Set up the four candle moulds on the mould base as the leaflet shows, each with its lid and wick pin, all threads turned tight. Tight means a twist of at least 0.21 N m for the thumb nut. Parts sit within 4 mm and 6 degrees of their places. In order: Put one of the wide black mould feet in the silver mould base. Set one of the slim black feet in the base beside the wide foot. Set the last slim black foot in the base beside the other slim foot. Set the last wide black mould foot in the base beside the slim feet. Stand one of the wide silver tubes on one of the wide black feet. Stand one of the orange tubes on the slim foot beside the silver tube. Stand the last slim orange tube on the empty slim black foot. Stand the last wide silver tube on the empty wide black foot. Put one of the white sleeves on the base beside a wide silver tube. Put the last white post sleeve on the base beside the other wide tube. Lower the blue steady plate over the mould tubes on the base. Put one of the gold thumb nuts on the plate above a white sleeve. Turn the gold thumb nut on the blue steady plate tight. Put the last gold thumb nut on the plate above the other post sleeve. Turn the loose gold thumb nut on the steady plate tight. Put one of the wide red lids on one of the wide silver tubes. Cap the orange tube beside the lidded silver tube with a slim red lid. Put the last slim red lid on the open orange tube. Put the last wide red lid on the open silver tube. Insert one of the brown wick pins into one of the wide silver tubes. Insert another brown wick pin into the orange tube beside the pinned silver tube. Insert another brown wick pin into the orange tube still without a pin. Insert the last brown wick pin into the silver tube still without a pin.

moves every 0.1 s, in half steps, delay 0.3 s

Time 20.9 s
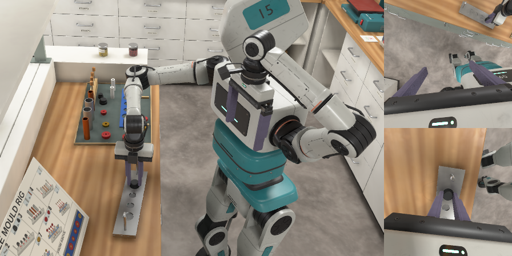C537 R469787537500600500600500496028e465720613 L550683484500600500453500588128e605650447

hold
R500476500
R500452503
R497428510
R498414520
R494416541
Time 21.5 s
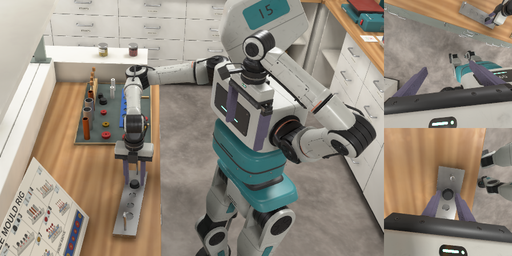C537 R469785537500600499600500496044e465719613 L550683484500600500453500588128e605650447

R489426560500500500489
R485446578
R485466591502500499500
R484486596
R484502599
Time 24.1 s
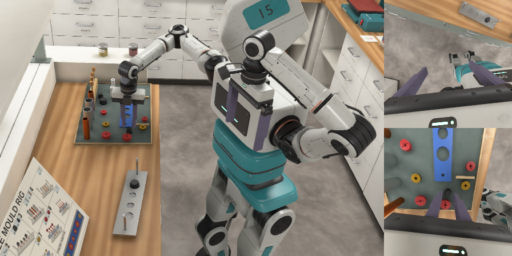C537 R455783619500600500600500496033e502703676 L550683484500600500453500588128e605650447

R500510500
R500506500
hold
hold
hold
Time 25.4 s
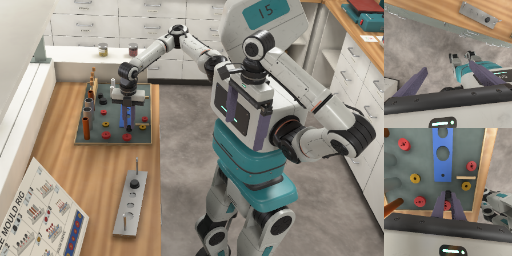C537 R455782619500600500600500496018e502703676 L550683484500600500453500588128e605650447

R478466423e427516453
R476490405e420514441
R479504397
R484510396 L500500500
R490514393
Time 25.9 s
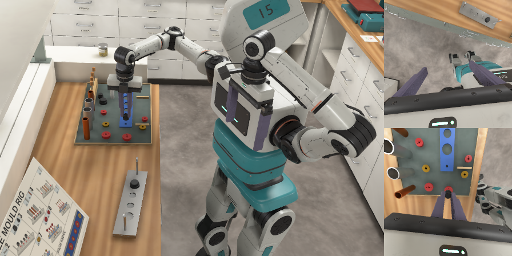C537 R451763606500600500600500496018e489705667 L550683484500600500453500588128e606650447

R497514393
R505512394
R512512393
R519512395
R523514397
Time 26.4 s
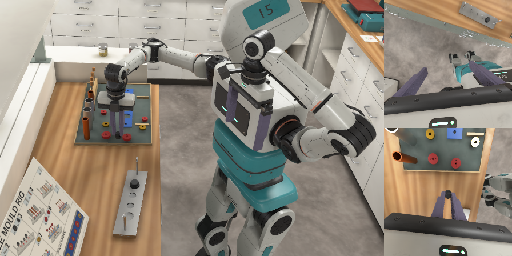C537 R449766580501600500600499496018e475709649 L550683485500600500453500588128e605650447

R530516400
R537518402
R542522405e489504415
R546528410e495510420
R546532420
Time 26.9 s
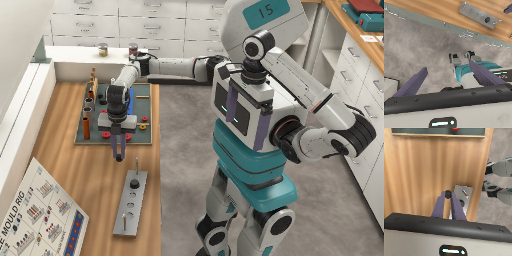C537 R455770551500600500600500496018e465713624 L550683484500600500453500588128e605650447

R540538435
R528538458
R515534478
R507520492
hold
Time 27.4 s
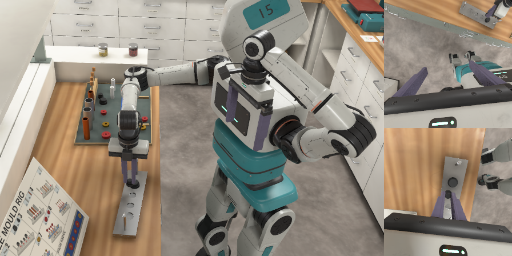C537 R467778528500600500600500496018e465717603 L550683484500600500453500588128e605650447

hold
hold
R497506500
R497512500
R500514500
R501512502
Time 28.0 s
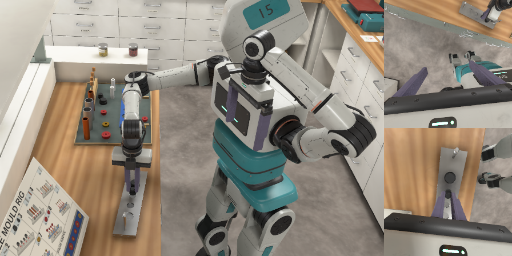C537 R469783525500600500600500496018e465719600 L550683484500600500453500588128e605650447

R500512500
R500510500
R500506500
hold
hold
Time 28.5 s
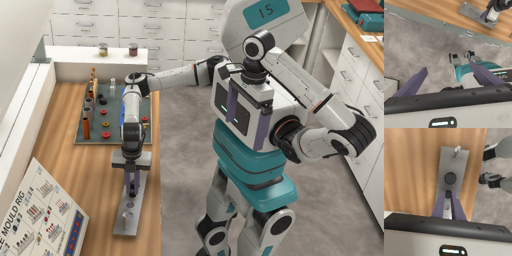C537 R469786525500600500600500496018e466721600 L550683484500600500453500588128e605650447

R500500500501500502516
hold
R500500500500500500500
hold
hold
hold
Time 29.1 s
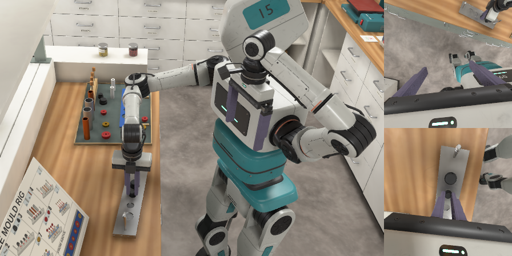C537 R469787525499600500600501496023e466721600 L550683484500600500453500588128e605650447

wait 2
R500474500500502500500
R498446504500504500500
R493422521500508500500
R487414538500510500500
R480422562500514500500
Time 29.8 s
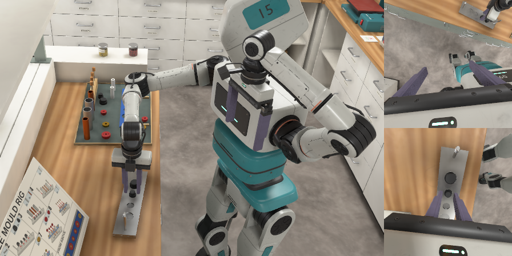C537 R468783525500600500600500495034e466720600 L550683484500600500453500588128e605650447

R474440580502516499500
R469460593502516499500
R467474600502516499500
R465486604502518499500
R464496603500520500500
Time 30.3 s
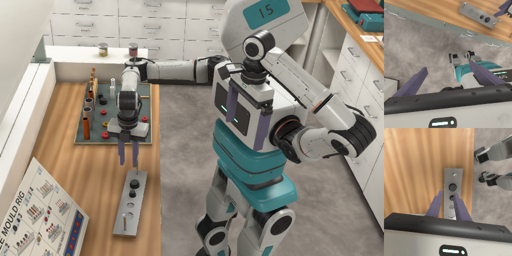C537 R463763541499600500599500483034e464711612 L550683484500600500453500588128e605650447

R464502603500520500500
R465504604502522499500
R467506603502522499500
R465506604503522500500
R464504603501522502500
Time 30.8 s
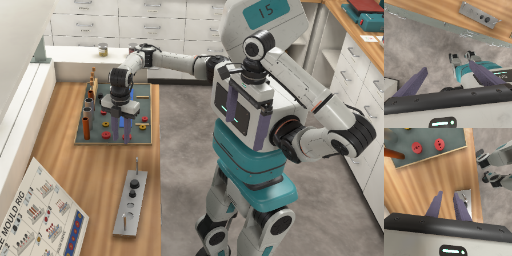C537 R453761569500600499594500465034e469710639 L550683484500600500453500588128e605650447

R464504603500524500500
R465504604502524499500
R465506604503522500500
R464506603501522502500
R464504603500522500500
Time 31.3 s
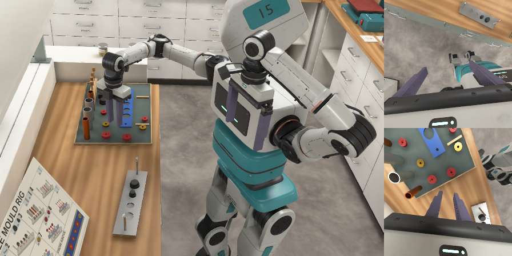C537 R443762598500600499584500445034e482708659 L550683484500600500453500588128e605650447

R465504604500522500500
R465504601501522502500
R467506603501522502500
R465506604501522502500
R464506605501520502500
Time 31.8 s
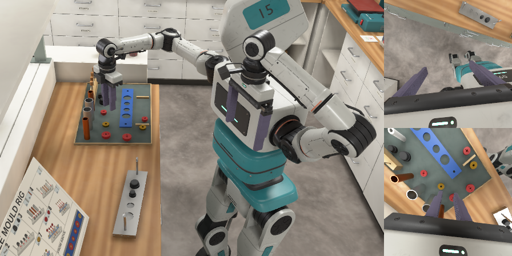C537 R433763626500600499570499429034e493705670 L550683484500600500453500588128e605650447

R464508603503520500500
R465510601503520500500
R464516600500518500500
R464524600501516502500
R466534596501514502500
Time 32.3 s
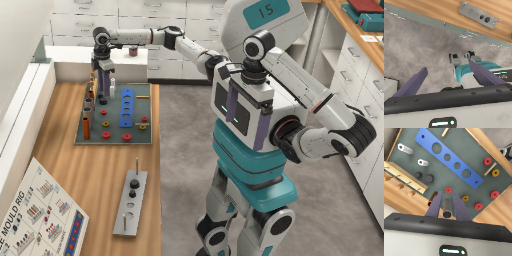C537 R423765655500600500554500416034e496704672 L550683484500600500453500588128e605650447

R469548580501512502500e463508473
R476558563503512500500
R484552538504508502500
R492544516501504502500
R497524505501502502500
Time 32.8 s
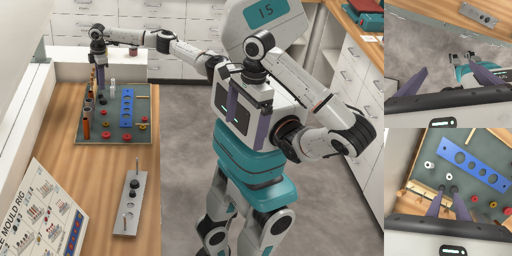C537 R415775680500600499542499409034e489707667 L550683485500600500453500588128e605650447

R497508500
hold
hold
R499514498
R499526498
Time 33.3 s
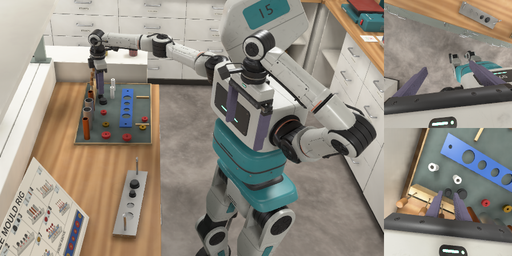C537 R413783684500600500539500408034e486709663 L550683484500600500453500588128e605650447

R497526500
R500518500500500500467
R500510500
R500504500
hold
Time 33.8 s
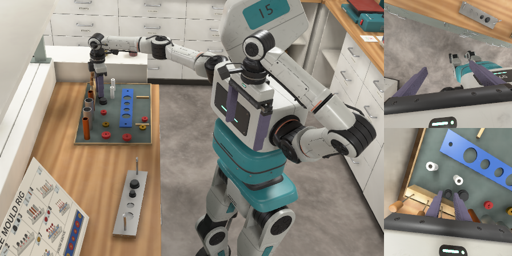C537 R413787684500600500539500408034e485711662 L550683484500600500453500588128e605650447

hold
hold
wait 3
R500474500
R500448497
R504428486500496500500
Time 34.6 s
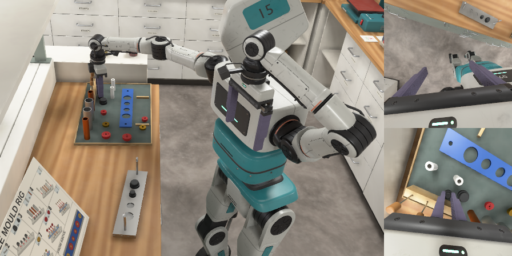C537 R413788684500600500539500408017e485711662 L550683484500600500453500588128e605650447

R509422470500492500500
R518440442499490498500
R527468418499488498500
R531488404499486498500
R533500397499484498500
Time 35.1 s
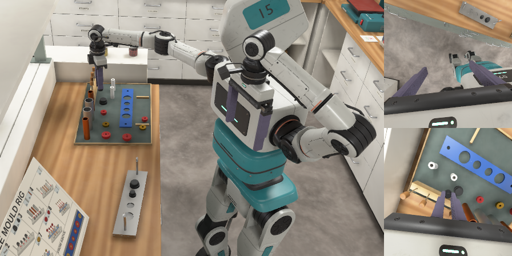C537 R414774680499600500542501409017e488707666 L550683484500600500453500588128e605650447

R532504396499482498500
R532504396499482498500
R532504396499482498500
R532504396499480498500
R532504396497478500500
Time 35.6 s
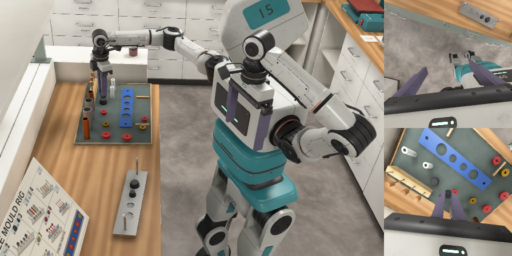C537 R422770655499600501554501416017e496705672 L550683484500600500453500588128e605650447

R532504396497480500500
R532504396499480498500
R532502398499478498500
R532502398499478498500e466508470
R532502398499478498500e460504463
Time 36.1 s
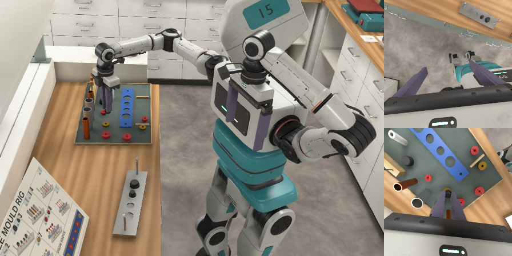C537 R432770626499600501569501428017e493706670 L550683484500600500453500588128e605650447

R531502397499478498500
R531502397500478500500
R532502398498476501500
R532502398497476500500
R532502398499478498500
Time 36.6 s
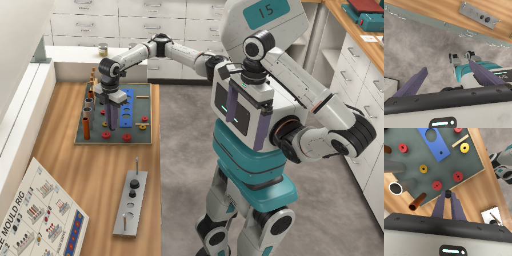C537 R441771598500600500583500444017e483709660 L550683484500600500453500588128e605650447

R532502398500480500500
R531504397500480500500
R532504398500480500500
R532502398498480501500
R532502398497480500500e479500409
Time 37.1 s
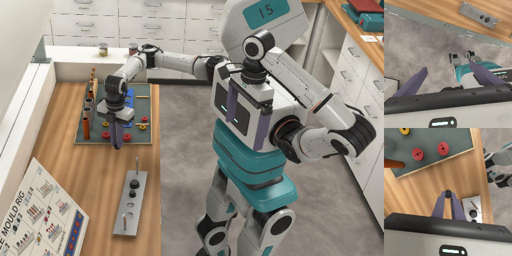C537 R450772570500600500593500463017e471713641 L550683484500600500453500588128e605650447

R532504398497482500500
R531508397498484501500
R532512398498484501500
R531516401498484501500
R528524409498486501500
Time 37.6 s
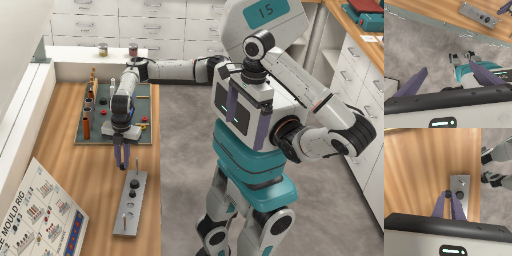C537 R459773542500600500598500481017e464714616 L550683484500600500453500588128e605650447

R523532423500490500500
R516536449499494498500
R509534473497494500500
R503522490
R500506497
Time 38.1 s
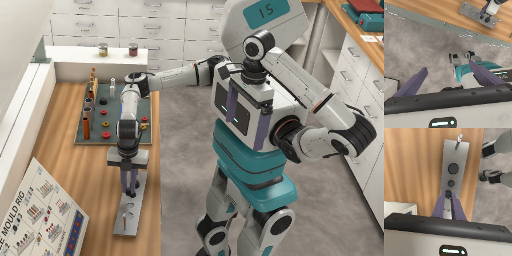C537 R467778516500600501600500494017e467717591 L550683484500600500453500588128e605650447

R500500500
hold
hold
R500506500
R500512500
R502514499
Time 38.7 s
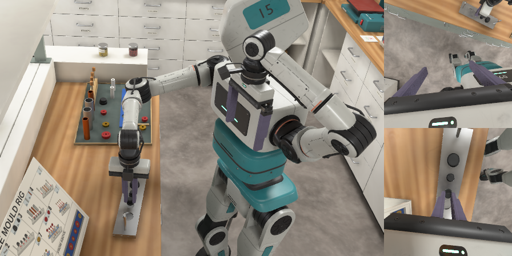C537 R468783512500600500600500496017e468719588 L550683484500600500453500588128e605650447

R500512500
R499510498
R499510498
R500506500
hold
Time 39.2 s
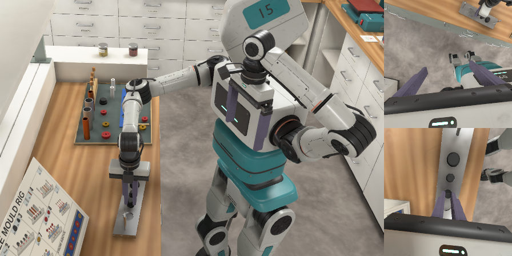C537 R468786512500600500600500496017e468720588 L550683484500600500453500588128e605650447

hold
R500500500500500500516
hold
hold
hold
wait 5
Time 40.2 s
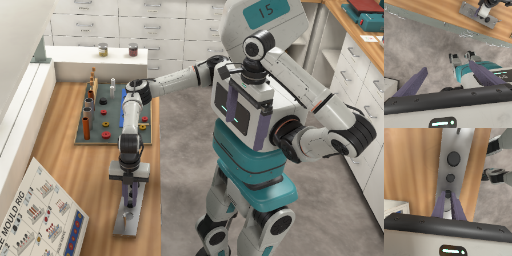C537 R468787512500600499600500496017e468721588 L550683484500600500453500588128e605650447

hold
R500474503
R499446506
R499424521
R499416541
R498424565
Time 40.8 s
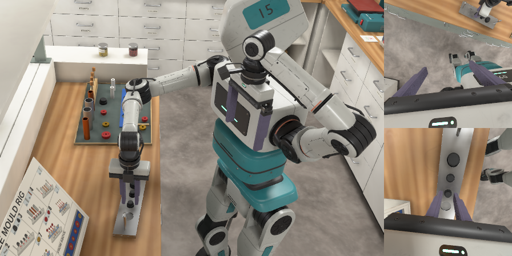C537 R468783513500600499600500496033e468720588 L550683484500600500453500588128e605650447

R497442587
R495462601
R494478605
R492492609
R489500608502500499504
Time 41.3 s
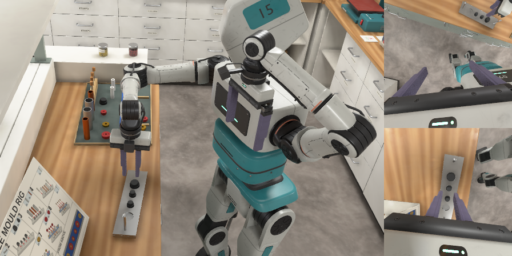C537 R467764529499600499600501496033e464711601 L550683484500600500453500588128e605650447

R486506608
R484508609
R483510608
R479510606
R476508605
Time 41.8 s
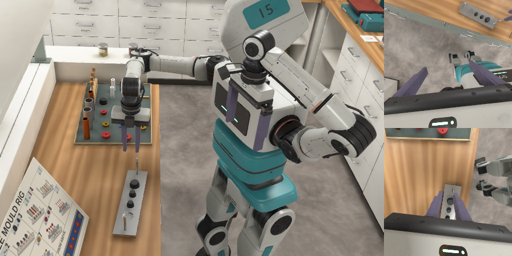C537 R464763559499600499600501496033e466711630 L550683484500600500453500588128e605650447

R476508605
R474510605
R469508603
R467508603
R467508603
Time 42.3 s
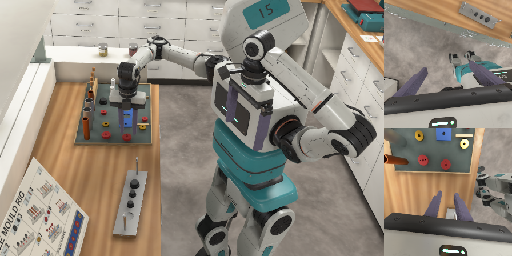C537 R458765588500600499600500497037e480709657 L550683484500600500453500588128e605650447

R464510603
R463510601
R460508601503500500500
R457508600
R456510599
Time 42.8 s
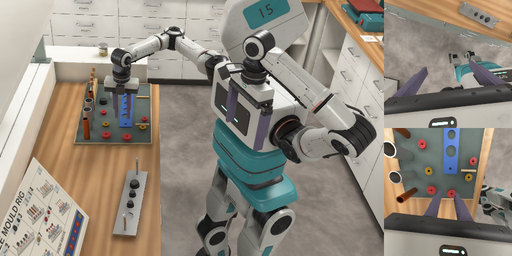C537 R448768616500600499600500496037e496704672 L550683484500600500453500588128e605650447

R455510597
R450510595
R449514594
R448518592
R447522591
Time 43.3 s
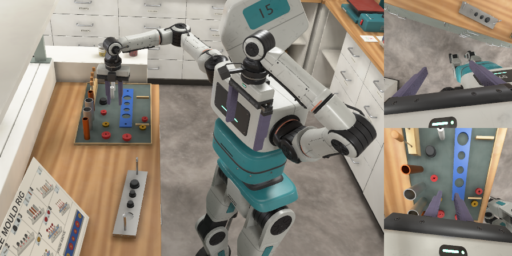C537 R434770646500600500600500496037e503702677 L550683484500600500453500588128e605650447

R449530581
R455536566
R468538543
R482536522
R492522509
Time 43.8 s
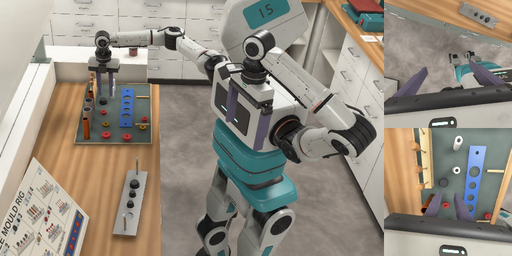C537 R422777668501600499600499496037e497705673 L550683485500600500453500588128e606650447

hold
R499500498
hold
R499502498
R500514500
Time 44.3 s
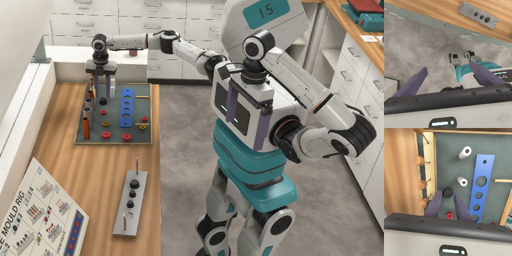C537 R418783673500600500600500496037e493708670 L550683484500600500453500588128e605650447

R500524500
R499524498
R499518498500500500463
R500510500
R500506500
